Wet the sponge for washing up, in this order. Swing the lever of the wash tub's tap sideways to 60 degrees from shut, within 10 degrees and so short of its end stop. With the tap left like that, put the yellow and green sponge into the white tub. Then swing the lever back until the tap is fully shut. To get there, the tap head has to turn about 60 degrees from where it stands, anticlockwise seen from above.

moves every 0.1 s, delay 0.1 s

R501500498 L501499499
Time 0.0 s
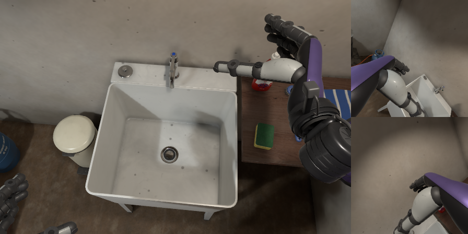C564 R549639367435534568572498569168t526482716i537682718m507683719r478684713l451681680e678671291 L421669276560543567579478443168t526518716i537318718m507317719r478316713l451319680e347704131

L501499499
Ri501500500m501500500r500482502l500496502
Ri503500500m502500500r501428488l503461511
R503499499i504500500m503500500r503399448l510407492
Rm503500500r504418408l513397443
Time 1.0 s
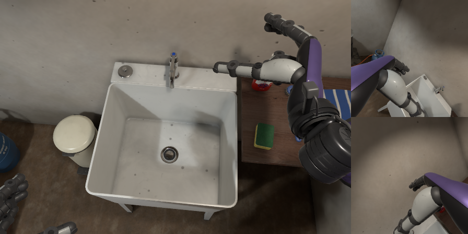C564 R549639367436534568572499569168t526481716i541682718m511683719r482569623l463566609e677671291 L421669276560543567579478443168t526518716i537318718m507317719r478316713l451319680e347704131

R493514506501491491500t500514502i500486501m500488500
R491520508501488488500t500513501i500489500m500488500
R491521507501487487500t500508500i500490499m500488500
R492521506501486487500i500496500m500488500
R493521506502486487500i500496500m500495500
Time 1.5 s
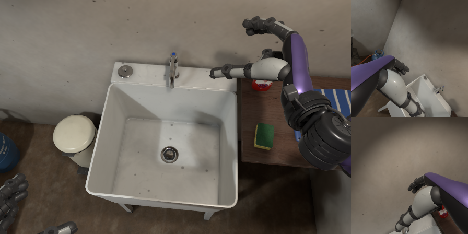C564 R543649371432547556557485581139t527499721i541662719m511665719r483570616l463568604e686661282 L421669276560543567579478443168t526518716i537318718m507317719r478316713l451319680e347704131

R493522507502487487500t500504498i500497500m500496500
R491523508502488487500t500501500i500497500
R488525508502488487500t500512502i500493501m500492500r500501496l500501497
R486526508503488487500t500502500i500499500m500499500r500500499l500500501
R484528509503488488500t500510500i500496500m500496500r500500497l500500499
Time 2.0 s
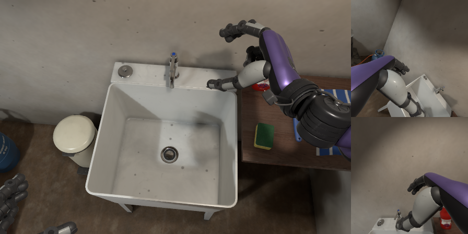C564 R536663375435564541529472591125t527505719i541656720m511656719r483571614l463569602e691652277 L421669276560543567579478443168t526518716i537318718m507317719r478316713l451319680e347704131

R480531510504489488500t500496499i500503499m500504500r500500502l500500502
R474534511504489487500t500498499m500503500
R469537512504490487500e452570539
R466537513504491488500
R464536512505492489500
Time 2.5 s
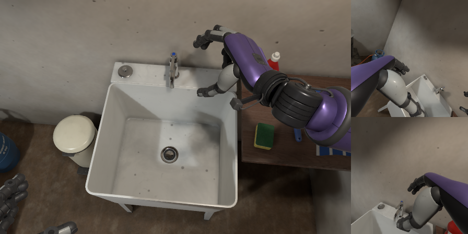C564 R522683381446579530499464593128t527505717i541659719m511659719r483570616l462569604e678674290 L421669276560544567579478443168t526518716i537318718m507317719r478316713l451319680e347704131

R463536511505494489500
R462537511505495490500
R462538511505496491500
R463538511505497491500
R467537510505498492500e450527515
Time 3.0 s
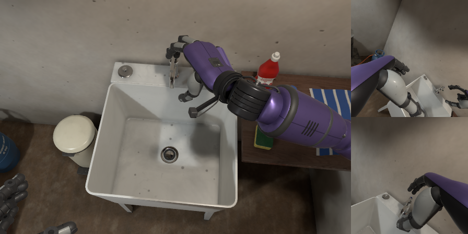C564 R503704389462588529479462590128t527505717i541659719m511659719r483570616l462569604e654694303 L421669276560544567579478443168t526518716i537318718m507317719r478316713l451319680e347704131

R471535508504499492500
R481524504503500495500
R493510500503500499500
hold
hold
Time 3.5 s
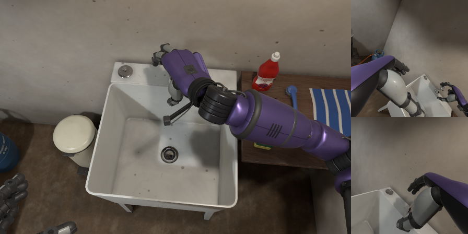C564 R493718392472591532473461588128t527505717i541659719m511659719r483570616l462569604e638702308 L421669276560543567579478443168t526518716i537318718m507317719r478316713l451319680e347704131

R501499500
hold
R501501499
R502506499
R502514499
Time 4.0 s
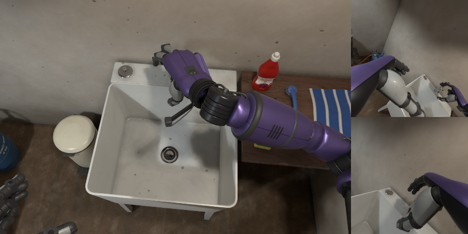C564 R493718392471590532473460588128t527505717i541659719m511659719r483570616l462569604e639703307 L421669276560543567579478443168t526518716i537318718m507317719r478316713l451319680e347705131

R504518499
R507516499
R513509498
R517505497500499500500
R519501497499497500500
